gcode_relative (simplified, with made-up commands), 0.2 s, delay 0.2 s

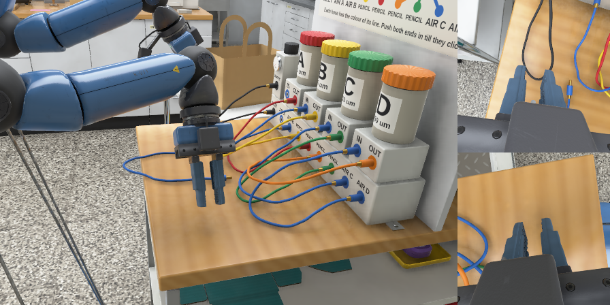R 416 -173 52, 2 -53 -85, -100 -3 0, 21. L 484 208 147, 53 5 -85, 9 -100 0, 21. Base. Camera 286 -693 415, 26 85 -46, 96 -27 5

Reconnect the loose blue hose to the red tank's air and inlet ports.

T1 G91 G1 X1.7 Y9.1 Z3.6 A0.0 B0.0 C5.5 S20.7
T2 G91 G1 X-1.2 Y-6.2 Z-3.8
